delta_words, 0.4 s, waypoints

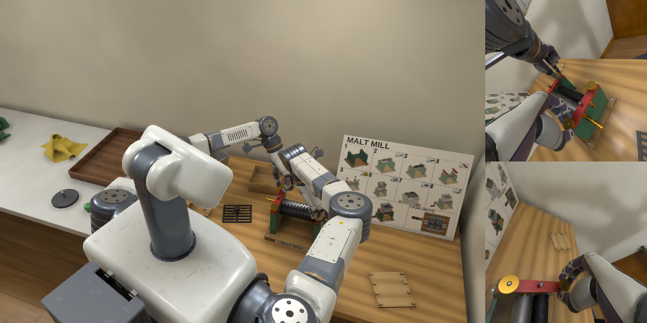R 216 907 824, 1 100 0, 67 0 -74, 15, tips 14 32 124, 25 62 125, 5 61 125, -10 43 56, -22 42 51. L 111 907 971, 0 100 0, -66 0 75, 16, tips 17 -32 124, 24 -63 125, 5 -62 125, -10 -42 56, -22 -42 51. Base. Camera 1780, -2 63 78, 100 3 0

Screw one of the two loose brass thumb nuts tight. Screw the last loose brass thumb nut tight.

R right 2 up 1 cw 7 tipleft 1 close 14t510532486i496484494m501485493r500500500l500500500 L right 1 up 1 near 1 cw 7 close 15t498470487i497514495m500515493r500500500l500500500 B500500500
